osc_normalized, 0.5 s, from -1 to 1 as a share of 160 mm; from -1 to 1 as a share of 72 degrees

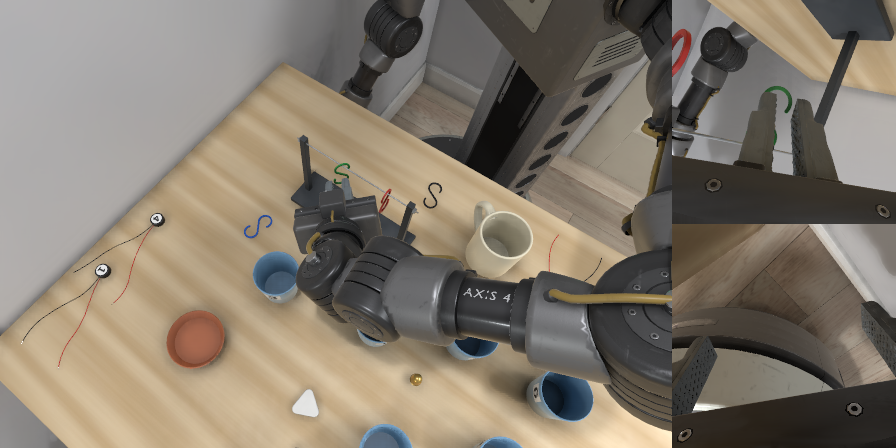R 325 -195 305, 0 0 -100, 0 -100 0, 110. L 456 145 880, -37 -78 -50, 93 -32 -19, 13. Camera 605 454 1481, -18 -39 -90, -91 42 0

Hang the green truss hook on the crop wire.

[0.000, 0.000, 0.000, 0.000, 0.000, 0.000, -1.00, 0.128, 0.275, 0.254, 0.000, 0.000, 0.000, 0.63]
